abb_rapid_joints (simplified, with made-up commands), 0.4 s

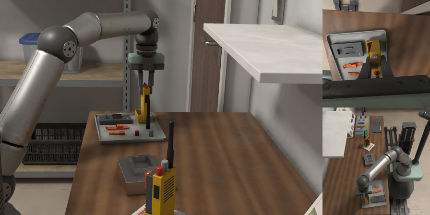R joints 47 28 6 63 -3 89 -49, 455 -392 112, 0 0 -100, 14 -99 -1, 20. Torso joints 237. Base. Camera -979 -330 527, 95 -8 -31, -7 -100 3
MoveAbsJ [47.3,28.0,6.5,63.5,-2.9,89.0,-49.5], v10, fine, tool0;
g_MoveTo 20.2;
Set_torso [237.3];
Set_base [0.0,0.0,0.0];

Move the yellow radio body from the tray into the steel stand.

MoveAbsJ [48.3,21.0,6.3,67.1,-2.2,92.2,-50.6], v200, fine, tool0;
g_MoveTo 0.0;
Set_base [-0.3,0.0,0.0];
